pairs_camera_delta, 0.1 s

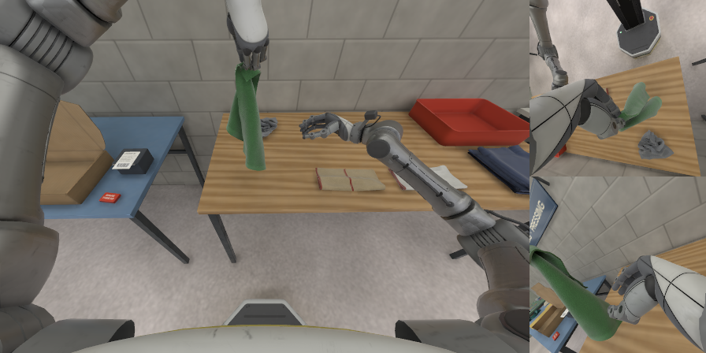R 139 -155 605, -94 26 23, -6 -77 63, 30, tips 15 28 134, 25 74 135, 7 74 135, -11 74 131. L -52 -299 450, -13 -3 99, -47 -88 -9, 0, tips 18 -47 132, 19 -64 136, 6 -60 135, -11 -55 131. Base. Head 0 49. Camera 622, 0 -66 -75

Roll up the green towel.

R: grip=+1 thumb thumb_x=+0 thumb_y=+0 thumb_z=-1 index index_x=+0 index_y=+0 index_z=+0 middle middle_x=+0 middle_y=-1 middle_z=+0 ring ring_x=+0 ring_y=+0 ring_z=+0 | L: position x=+0 y=+0 z=+0 thumb thumb_x=+3 thumb_y=-27 thumb_z=-14 index index_x=+2 index_y=+23 index_z=-10 middle middle_x=+0 middle_y=+10 middle_z=-5 ring ring_x=+0 ring_y=-1 ring_z=+0 | base forward=+0 left=+0 turn_left=+0.0
